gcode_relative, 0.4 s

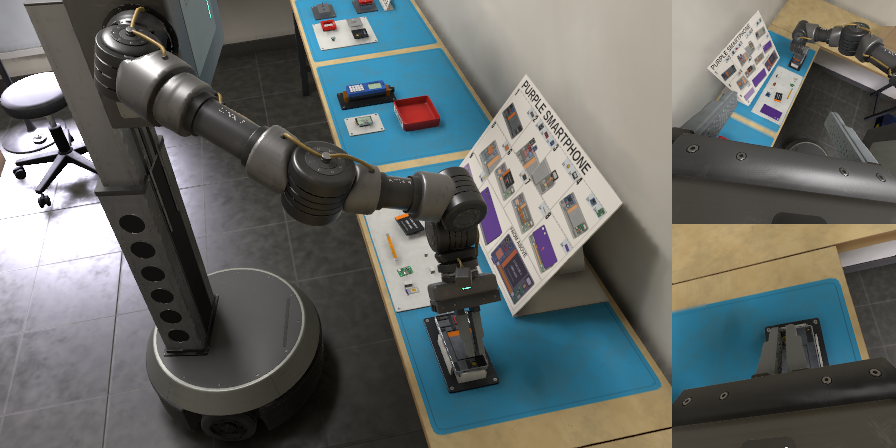R 625 -550 61, 15 -68 -71, -97 -22 1, 7. L 395 69 602, 38 -65 -66, -89 -46 -6, 110. Base. Camera 459 -1164 958, -6 72 -69, 100 1 -7

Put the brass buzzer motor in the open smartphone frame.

T1 G91 G1 X-0.3 Y-3.4 Z-9.4 A0.0 B-0.3 C-0.4 S7.5
